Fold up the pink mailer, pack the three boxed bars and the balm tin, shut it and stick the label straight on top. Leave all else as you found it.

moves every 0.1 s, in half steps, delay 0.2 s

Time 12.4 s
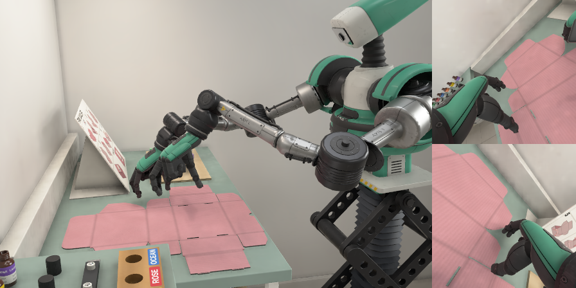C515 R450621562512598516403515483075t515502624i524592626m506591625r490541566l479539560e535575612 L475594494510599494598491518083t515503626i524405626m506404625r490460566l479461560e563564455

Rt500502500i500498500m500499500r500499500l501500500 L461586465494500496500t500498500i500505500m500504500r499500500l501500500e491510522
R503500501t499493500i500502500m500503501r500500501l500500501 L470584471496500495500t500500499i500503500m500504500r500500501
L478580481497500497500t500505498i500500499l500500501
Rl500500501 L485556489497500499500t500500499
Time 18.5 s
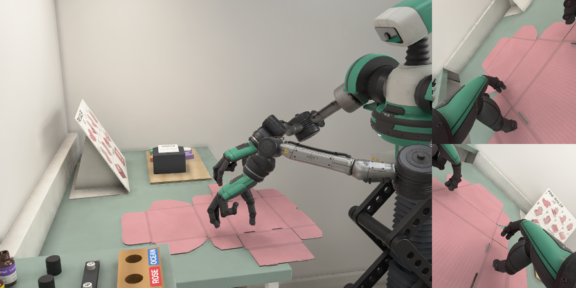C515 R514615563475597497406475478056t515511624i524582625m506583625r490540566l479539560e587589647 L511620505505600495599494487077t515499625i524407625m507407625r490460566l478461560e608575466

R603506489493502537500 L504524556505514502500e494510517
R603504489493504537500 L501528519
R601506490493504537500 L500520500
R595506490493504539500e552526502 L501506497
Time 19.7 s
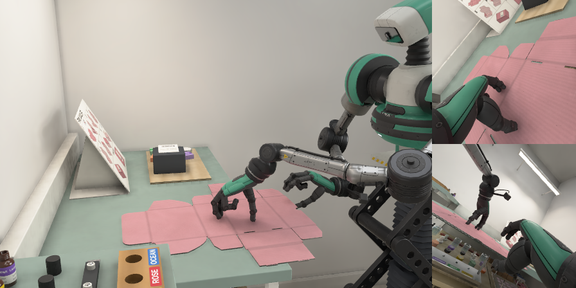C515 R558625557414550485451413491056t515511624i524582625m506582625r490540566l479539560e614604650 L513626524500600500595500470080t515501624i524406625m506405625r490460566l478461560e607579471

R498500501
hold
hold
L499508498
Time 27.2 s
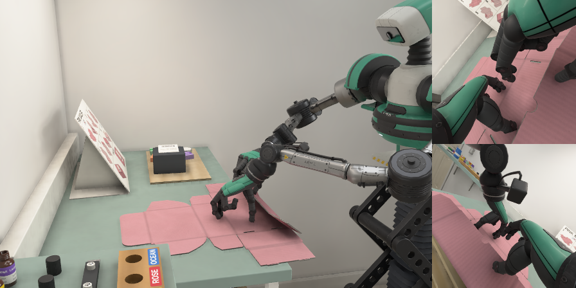C515 R523612546465589471432455443060t514508624i524582625m506582625r490540566l479539560e584578655 L512626524499600500595501470078t514500624i523408626m506407625r490459564l479460558e607579472

R512492508492512512500t500507500
R520484507489514515500 L503534497t501499500
R522480509489516517500t500505500e527522509 L506526493t501496501i500502500m500502501
R527484509489516517500e526522507 L518492480499502498500t501489501i500505500m500506500r500499499
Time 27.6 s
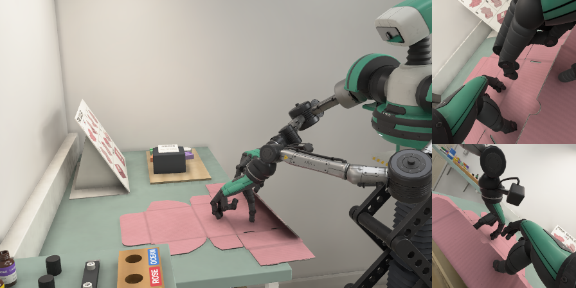C515 R526609548457585469431447450055t514512624i524582625m506582625r490540566l479539560e588581657 L512626524499600500595501470078t514501624i523408626m506407625r490460565l479460558e607579472

R531486510489516517500 L532456465500506500500t502479500i500512500m500512500r500500497l500500498
R536488510491516516500 L540422457503506503500t502466496i499517499m500518498
R538482509494514513500t500498500i500502500m500502500 L550412458502508506500t502466493i499519498m500518497r500500497l500500498
R521470505503502497500t501497500 L560418454502508506500t499512500i501495500m500497501r500500502l500500502
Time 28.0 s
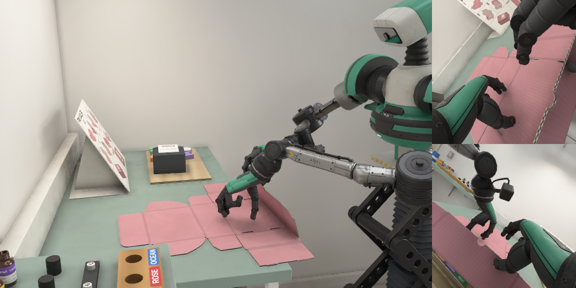C515 R531605549445578468433437461053t514514624i524582625m506582625r490540566l479539560e592585659 L516620519499600500595501468055t515485625i523416626m506415625r490460563l479460557e610578467

R503464497512488481500t501495500 L565430452502508506500t499519502i501494500m500496502r500500502l500500502
R489474489515484473500t500494500i500503500m500503500 L572452447504508505500t499523503i501491501m500492502
R485488482517484470500t500496500i500502500m500502500 L581472444504510505500i500498500r500500502l500500502
R470500473518484470500t500495500i500504500m500504500 L589484441504510505500e602464436
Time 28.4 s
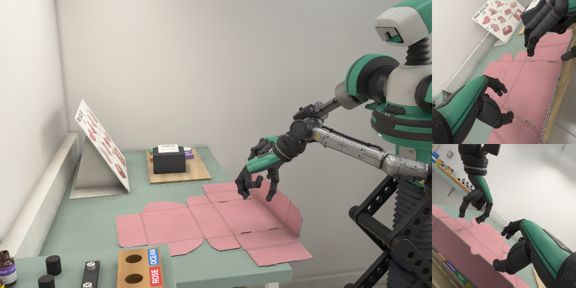C515 R534599550450581471431442457058t515511624i524584625m506584625r490540566l479539560e592584659 L529604510493600502593507463049t515483624i524419625m506419625r490460564l479460558e620573454

R459510466521486471500t500497500i500502500 L594492443504510505500e609452442
R461518465521488471500t500495500i500504500m500505500 L598498453504508505500l500501501e614442451
R474528469521488471500t500497500m500503500 L601504466505504507500
R486546473521490471500t500496500i500504500m500504500 L602516481504496511500
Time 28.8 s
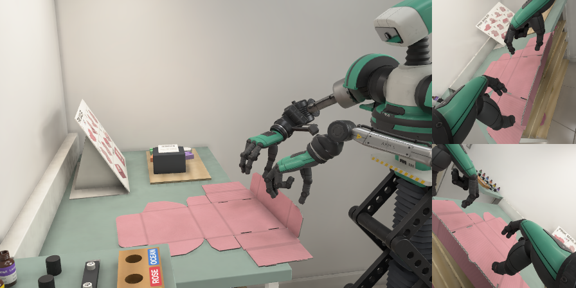C515 R529601544471593479426464443067t515506624i524588625m506588625r490540566l479539560e581577653 L547601499489599505590512457056t515489625i524418625m506418625r490460566l478460559e641566441

R496564478522490473500 L596528494507488512500
R497574482521492475500t500496500i500504500m500504500e482500453 L570536504508482514500
R497578486518494478500e486504456 L543540505506482517500
R496570491513496484500 L524544506507482519500
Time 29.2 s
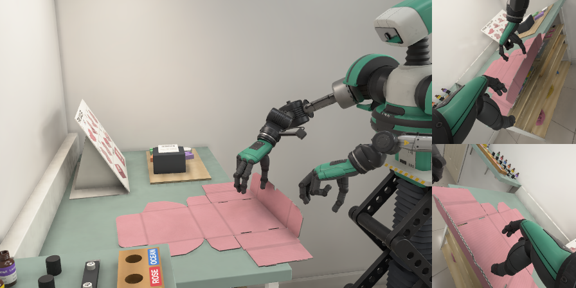C515 R527614539495600495426493433077t515501624i524593625m506593625r490540566l479539560e573576639 L568606496478597507590523464056t515489625i524418625m506418625r490460566l478461560e668547435

R500552494 L511546507508482521500
R501532497 L504544509508482522500t500499500
R501518502 L502546510507480525500
R501506502500500500500 L498548511506476528500i500501500m500501500
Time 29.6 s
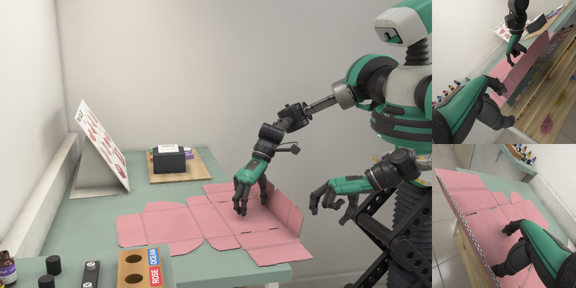C515 R527624538502600501427502431081t515499624i524594625m506595625r490540566l479539560e572577635 L571614497466594509590535475056t515489625i524418625m506418625r490460566l478461560e670546436

Rm500500501 L487548511504474528500t500496500i500502500m500502500l501500499
L478542510504476528500t500499500i500501500m500501500
L483526506503484518500e483554513
Rm501499501 L493510503501494508500
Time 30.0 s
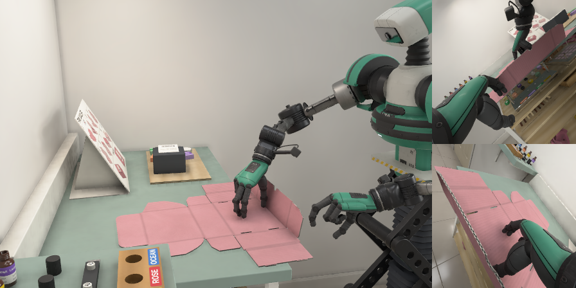C515 R527625538501600501427501431081t515499624i524594625m506595625r490540566l479539560e573578635 L570625499448585505585552491053t515487625i524419625m506419625r490460566l479461560e667558437

Lt500501500
L500500500
hold
R501510502
R501512502
R501514502
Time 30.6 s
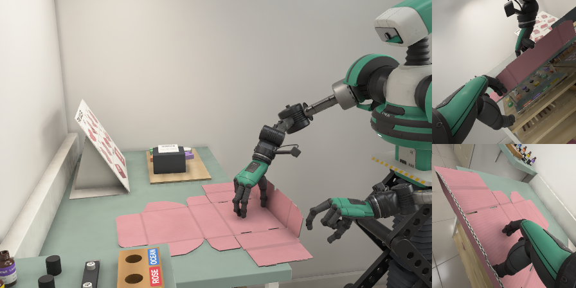C515 R526625538501600501427501431081t515499624i524594625m506594625r490540566l479539560e573578635 L568627500443582503582557496053t515487625i524419625m506419625r490460566l479461559e665565438

R501516502
hold
R503516503m500501501
hold
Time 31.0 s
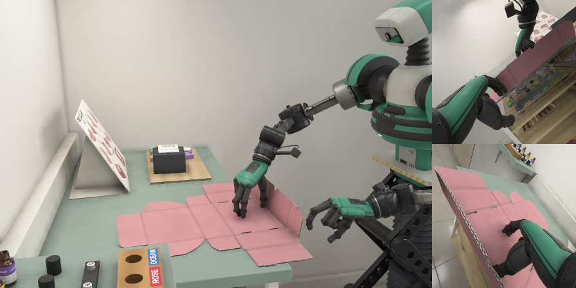C515 R526625537500600500427500431080t515499624i524594625m506593625r490540566l479539560e573578635 L568627500443582503582557496053t515487625i524419625m506419625r490460566l479461559e665565438

hold
Rm500501501 L465496492499496498500
R501518502 L435492486499494498500
R501518502m501501502 L433490487500496496500
Rt501500500 L447490490500498494500
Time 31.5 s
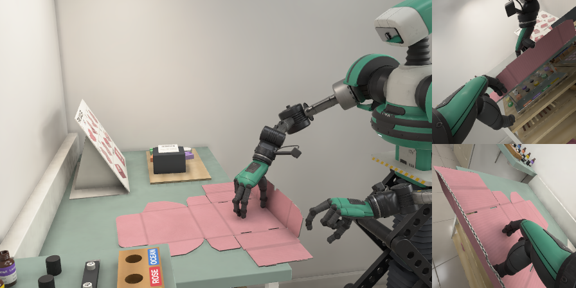C515 R527626538500600500427500431080t515499624i524594625m506594625r490540566l479539560e573578635 L564626499443582502582557497053t515487625i524419625m506419625r490460566l479461559e662568439

Rt501501500m501502502 L454488498498498490500
L455484506499498485500m500498500
Rm500503502 L457478516499500481500
L458474524500502477500
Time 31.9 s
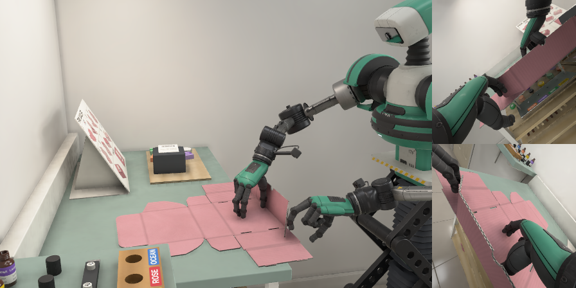C515 R526625537499600500427499431080t515499624i524594625m506593625r490540566l479539560e573578635 L554624497447585501585553498053t515487625i524419625m506420625r490460566l479461559e658570440

L465472532499500475500i500497500
L474476538499498475500i501497500
L483484541499498479500i501497500m500501500
L488490541501498485500e451508518
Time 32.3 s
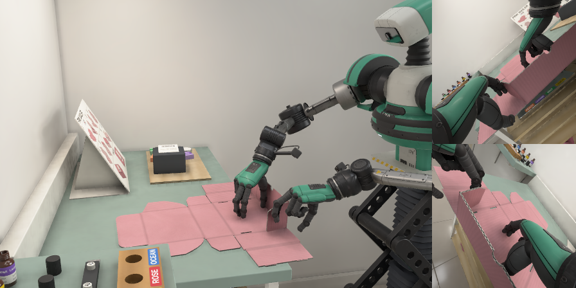C515 R526625537499600500427499431080t515499624i524594625m506593625r490540566l479539560e573578635 L546619502460592500592540498053t515487625i523420625m506418625r490460566l479461559e648572442

Rm501504501 L492494535500498489500
L492494531500498494500t500497500i500502500m500502500
L495498527500498496500t500495500
L497498525500498496500t501484498i499508500m500507499r500499498l500499498
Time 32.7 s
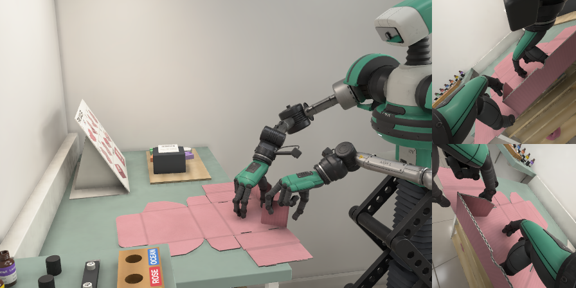C515 R526625537499600500427499431080t515499624i524594625m506593625r490540566l479539560e573578635 L544616511472596500596528500054t515487625i524418625m506419625r490460566l479461559e636575447

Rm501504502 L497498520t502471493i499515498m500514497r500500497l500500497
Rm501505502 L498498518500500496500t502468490i499518496m500517495l501500497
L497496516t504465486i499520495m499518494r499500497l501500498
Rt501500500 L498496511499500498500t503475489m499511496r499500497l501499498
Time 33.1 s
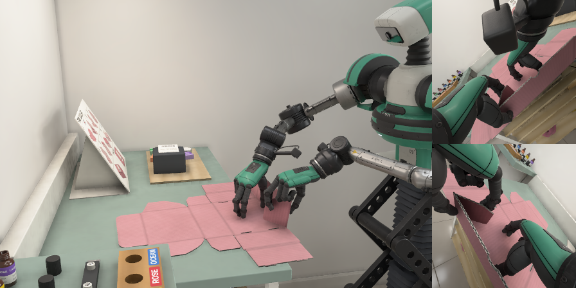C515 R526625538499600500427499431080t515499624i524594625m506594625r490540566l479539560e573578635 L544616515474597499597526502034t515475623i523426625m506426624r491459564l479461558e633577449

Rt501498500 L496496508t504476489i499515496m500512497l500500498
L496496508t503480491i499515496m500508499r500500497l500500498
Rt501497500 Lt503483494i499513497m500506500l500500498
Rm501506501 L496498506502502499500t502488496i499508498m500503500r500499497l500499498
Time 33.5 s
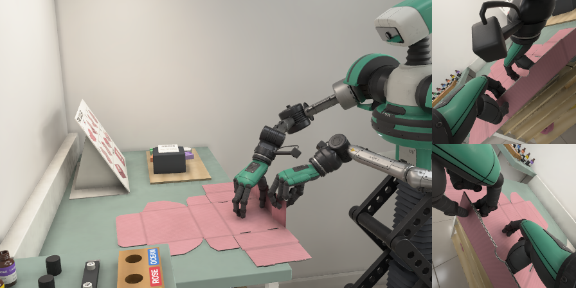C515 R526625537499600500427499431077t515502625i524594625m506594626r490540566l479539560e573578635 L544616517476597499597524502002t515458619i523439623m505443619r490460561l479460555e631578450

Rt501497500 Lt502494499i499504499m500499501l500499498
Lt501499500i500501499m500497501r500499498
Rt501497499 L496502501500500500500t501502501i501500500m500496502r500499499l500499499
L497502499t501499500i500503500m500499502l500499499
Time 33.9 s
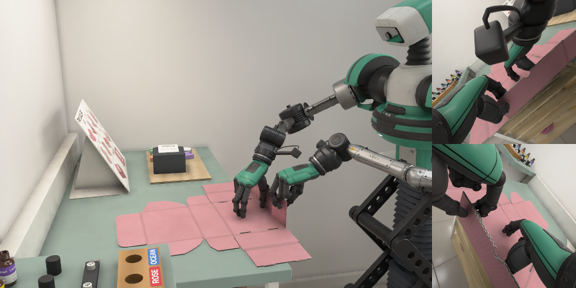C515 R526625537499600500427499431079t515500625i524594625m506594626r490540566l479539560e573578635 L544615517476597499597524502004t515461621i523440624m506444621r490459557l478460552e631578450

Rt501497499m501506500 L497502499t501497500r500499499
Lr500498499
L497502499t501495499
Lm500501500
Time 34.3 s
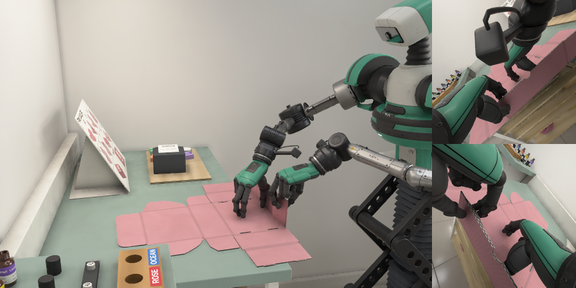C515 R526625538499600500427499431080t515500624i524594625m506595625r490540566l479539560e573578635 L544615518476597499597524502007t515463623i523441625m506442623r490458556l478459551e631578450

Lt501495499i500503499
hold
Rt501496500m501505502
Lt500498499i500501500
Lt500501500i499500500
Rt501497499 Li500499500m500499500
Lt500502500i500498500m500497500
Rt500503500i500498500m500499500 Lt500502500i500497500m500496500
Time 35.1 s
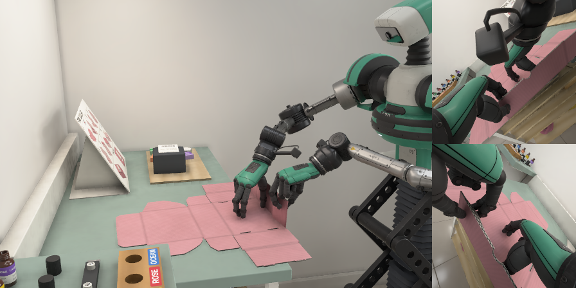C515 R526625538499600500427499431081t515498625i524594625m506595625r490540566l479539560e573578635 L545615518476597499597524502007t515464623i523440625m506443623r490457556l478459551e631578450

Rt500509501i500495500m500496500r500500498l500500498 Lt500503500i500496500m500496500
Rr500500497l501500497 Lt499507500i500493500m500493501r500501502l500501501
Rt500507501i500499501m500496501 Lt499509500i501492500m500493501r500502506l501502505
Rt500505501m500498501r500500497l501500497 Lt499509501i501493501r500502504l500501504
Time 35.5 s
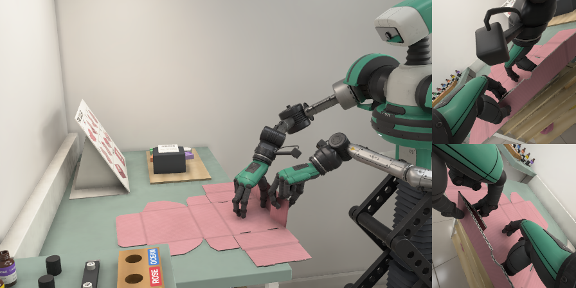C515 R526626538500600500427500431080t515499624i524592625m506595625r490540566l479539559e573578635 L544615518476597499597524502014t516467623i523436625m506440623r490457556l478459551e631578450

Rt500503500i500501500r500500497 Lt500504501m501497501r500503504l500501503
Rt500501500r500501498l500501499 L497486499i501496500m501497501r500502503l500500502
Rr500501500 L495466498r500501503
Ri500502500m501499501r500500501l500500501 L494450496500502500500t500501500m500497500r500500502l501500502
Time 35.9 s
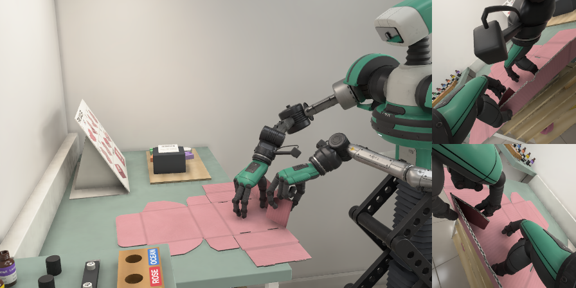C515 R526625537500600500427500431077t515502625i524591626m506594625r490540562l479539556e573578635 L544615518476597499597524502031t515477624i524428626m506433625r490460561l478460555e631578450

Rt501500500r500500502l500500502 L493446494r500500502
L492454486500510496500t500502500i499501500m500497500r500500502l500500502
L489462476500522489500i499502500l500500502
Rt500499500r500500501l500500501 L485474467499532485500t500503500i499501500m500497500r500499501
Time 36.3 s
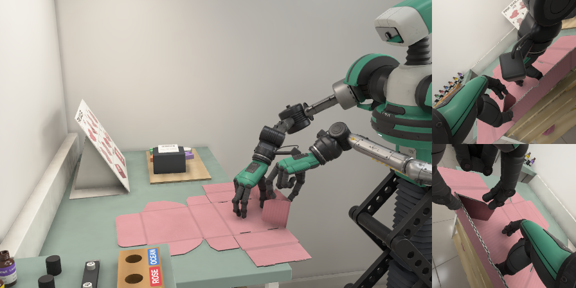C515 R526625537500600500427500431077t515501625i524592626m506594625r491541562l479539556e573578635 L544606517476597499597524501035t515478625i524425625m507429625r490461564l479460557e630575449

L480482465500536483500
L473490461500536487500t500501500
Rr500500501 L465500458500538496500
L456510452500538500500
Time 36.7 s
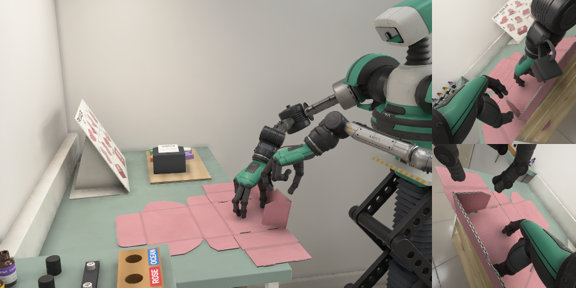C515 R526625537500600500427500431078t515501625i524593626m506594625r491541564l479540558e573578635 L542600511485599503597515482039t515480625i523426625m507426625r490460566l479461559e631567445

L447514445498538501500
L442516447498538505500
L439520450498538507500
Rl500500501 L440528454501534515500
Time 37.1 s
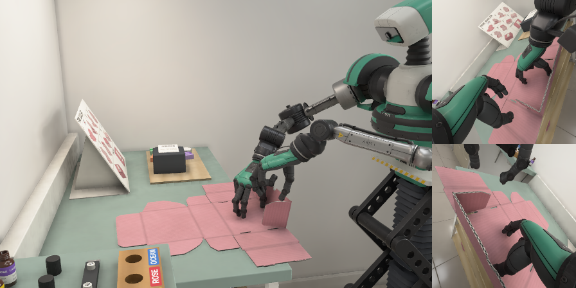C515 R526625537500600500427500431078t515501625i524593626m506594625r491541564l479540558e573578635 L533601501488599506589513456039t515481625i523426625m507426625r490460566l479460559e631565444

L443534455505528524500
L446540458507524529500
L447544460508522531500
L451544467508520531500
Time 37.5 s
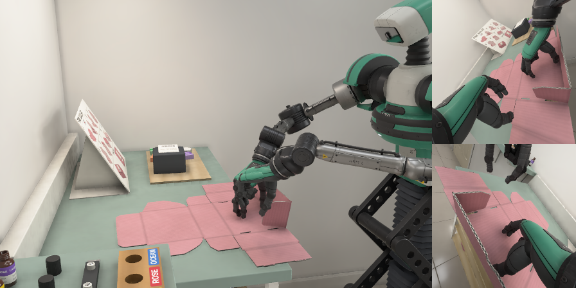C515 R526625537500600500427500431078t515501625i524593626m506594625r491541565l478540559e573578635 L520606491480597510574522437039t515481625i523426625m507426625r490460566l479460559e626568448

L459542475509518531500
L466536483515510529500
L472532487521498528500
L479528491525492527500e505542530
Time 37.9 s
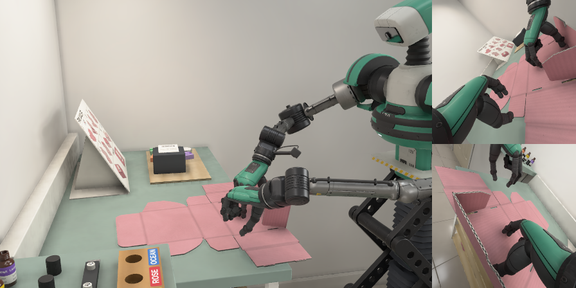C515 R526625537500600500427500431078t515501625i524593626m506594625r491541565l478540559e573578635 L510614484461590520558541429039t515481625i523426625m507426625r490460566l479460559e622577455

L484526491527488526500
L489520493520490518500
L495512498508496510500
hold
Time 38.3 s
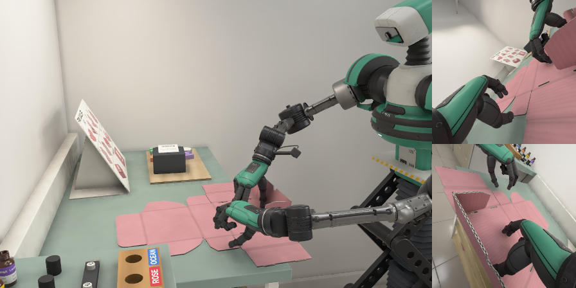C515 R526625537500600500427500431078t515501625i524593626m506594625r491541565l478540559e573578635 L505620482444576532550562440039t515481625i523426625m507426625r490460566l479460559e622586462

L500500500500500500500
hold
hold
R503518503501500502500
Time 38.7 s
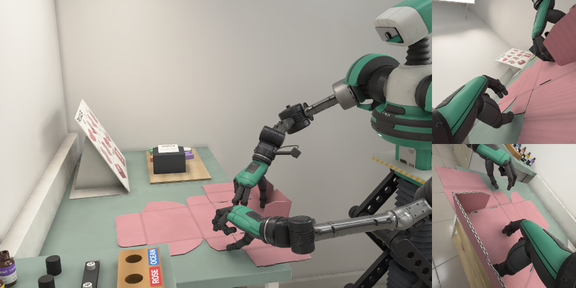C515 R526625537500600500427500431078t515501625i524593626m506594625r491541565l478540559e573578635 L505621482440573534549567444039t515481625i523426625m507426625r490460566l479460559e623588464

R506518504500500511500
R508518505498500518500
R508518505497500520500
R507518506495500521500
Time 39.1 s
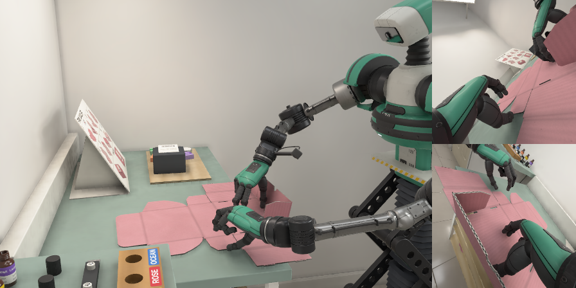C515 R526625537496600499427497431078t515500624i524593626m506594625r491541565l478540559e574579636 L505621482440573534549567444039t515481625i523426625m507426625r490460566l479460559e623588464

R506518504495500521500
R504518505496500517500
hold
hold
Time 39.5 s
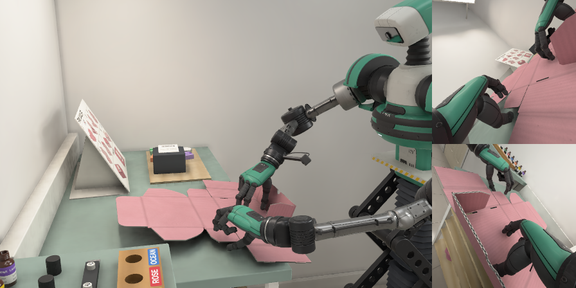C515 R527625538480598496429483432078t515500624i524593626m506594625r491541565l478540559e577581639 L505621482440573534549567444039t515481625i523426625m507426625r490460566l479460559e623588464

L495502504
R499516503 L490502530499500503500
L485502551
L488502541499500503500
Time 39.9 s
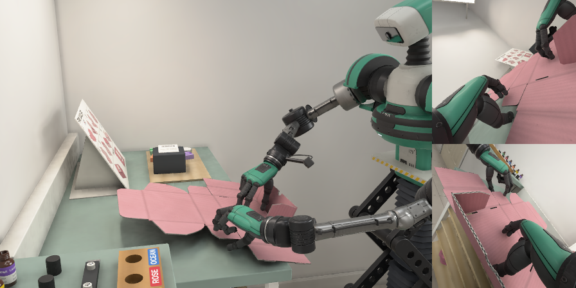C515 R527625538477597495430479432078t515501624i524593626m506594625r491541565l478540559e578582640 L504621483440573534549567444039t515481625i523426625m507426625r490460566l479460559e622589464

hold
hold
Lt502498500
R500516504501500497500 Lt502497500
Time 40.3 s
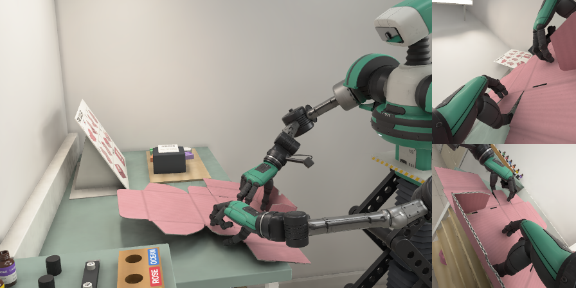C515 R527625537477597495430480432078t515500624i524593626m506594625r491541565l478540559e578582640 L503621489439572533547567443041t514482625i523426625m507426625r490460566l479460559e622590466

R497518503503500490500
R494520502504500482500
R494520502506500476500
R494520502506500476500 L499502503
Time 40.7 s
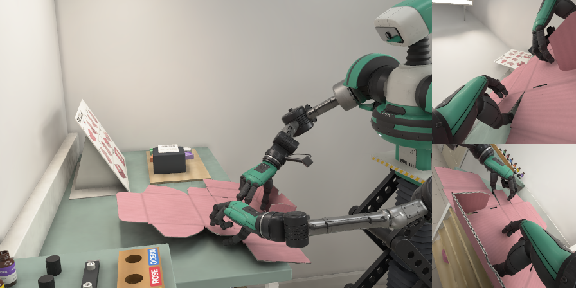C515 R527625537481598496429483432078t515500624i524593626m506594625r491541565l478540559e577582639 L503621489439572534547567443040t514481625i523426625m507426625r490460566l479460559e622590466

R494520502506500476500 Lt502498499
R497520503506500476500
R500520504504500483500
Lt501499500
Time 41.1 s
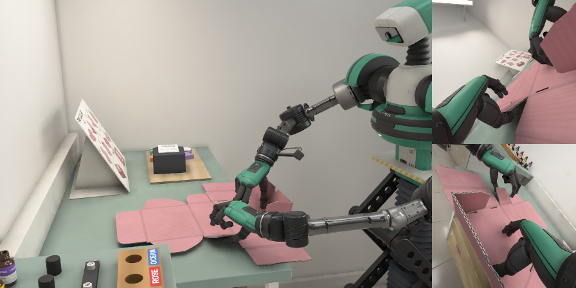C515 R526625537499600500427499432078t515500624i524593626m506594625r491541565l478540559e573579635 L503621489439572534547567443038t516479624i523426625m507426625r490460566l479460559e622590466

Rt500499500i500501500m500501501r500499501l501499501
Lt500500501
L498500501497500499500
Ri500501500 L496494508491502493500t499500500
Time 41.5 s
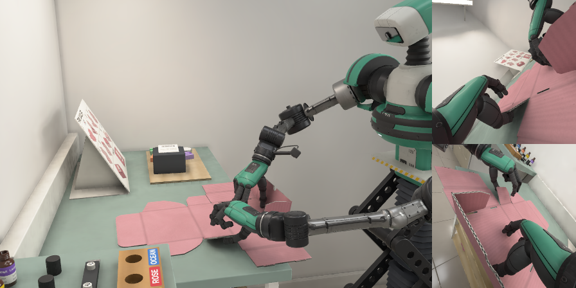C515 R526626537500600500427500431079t515500625i524594626m506594624r491540565l479539560e573579635 L503621489439572534547567443038t516480624i523426625m507426625r490460566l479460559e622590466

R503520503t500498500 L497488514484504487500
Rm501501502 L496484518481506484500
L497484520479506484500
L495478526480510486500
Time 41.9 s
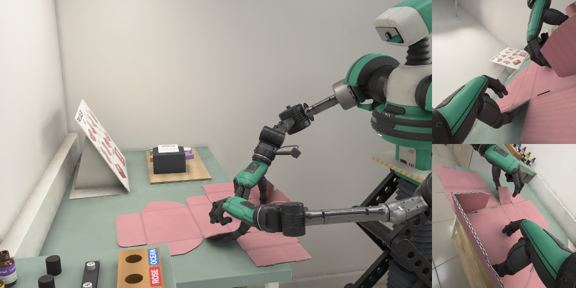C515 R526626537500600500427500431079t515500625i524594626m506594624r491540566l479539560e573579635 L503619491444578529550560437039t515480624i523426625m507426625r490460566l479460559e621587464

Rm501502502 L492474531480514486500
L489474538479516484500e458452503
Rt501498500 L486480544478516487500t500499500
Rm501503502 L487488545481512490500
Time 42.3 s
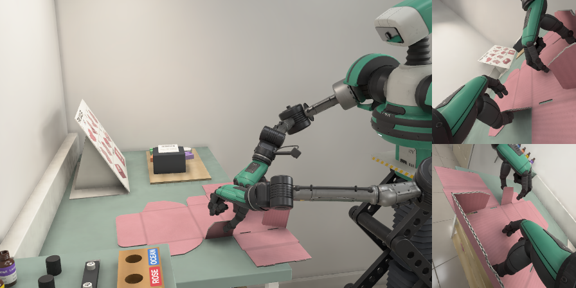C515 R526625537500600500427500432079t515500625i524594626m506593625r491540566l479539560e573579635 L502614498456587520549542424040t515481624i523426625m507426625r490460566l479460559e614577462

R503522503t501498499 L486496548488506492500t500498500
L485504546492502495500
L487514545492500496500t501497500
Rm501504502 L488522541495500498500
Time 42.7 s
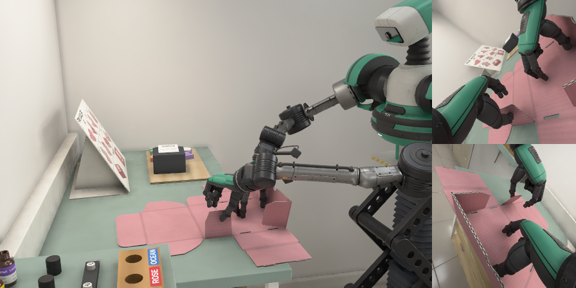C515 R526625537499600500427499432080t515499624i524594626m506593625r491540566l479539560e573579635 L499613506462592514547532418041t514482624i523426625m507426625r490460566l479460559e608573465

L489528534495500498500t501497500
L490528525495500498500
Rm501504501 L492528518497500497500
L495518508
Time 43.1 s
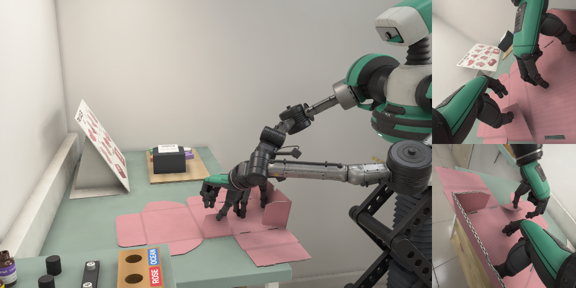C515 R526625537499600499427499432081t515498624i524594626m506594625r491540566l479539560e574579635 L497618515464593510547527416039t515480624i523426625m507426625r490460566l479460559e604573471

Rt500500501 L497508503
Rt500501501
Rm501504502
Lt501500500
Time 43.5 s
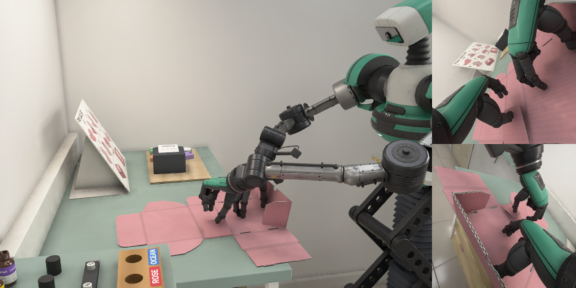C515 R526626537499600500427499432081t515498624i524594626m506594625r491540566l479539560e574579635 L497620516465593509547526416038t515479624i523426625m507426625r490460566l479460559e603574473

Rm502505502
L496504500
L495506498t501501500
Rt499501500 L495506498t500501500
hold
Rm501505501
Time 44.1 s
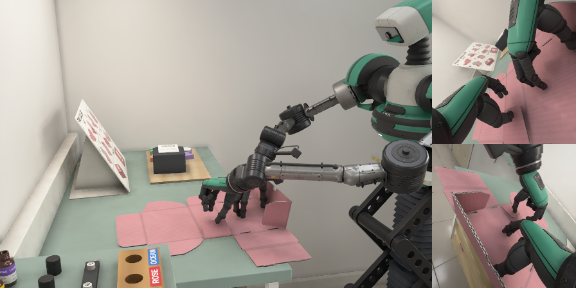C515 R526625537499600500427499432081t516499625i524594626m506594625r491540566l479539560e574579635 L497620516465593509547526416038t516479624i523426625m507426625r490460566l479460559e603574473

Lt499501500
R501506502 L499492492
R498464501 L503468475505500502500t499502500
R493422503501498497500t500504500i500497500m500497501 L507440467506494500500t500506500i500496500m500496500e515476460
